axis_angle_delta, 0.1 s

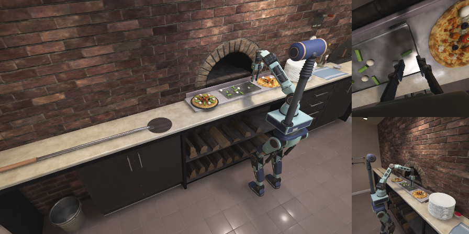R 559 -78 90, 1 -1 -100, -6 -100 1, 41. Base. Camera -863 1353 1030, 75 -28 -60, -38 -92 -5

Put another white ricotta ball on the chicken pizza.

position: -0.8 4.7 -0.7; rotation: 0.13 0.19 0.97 2.3
base: 0.0 0.0 0.0
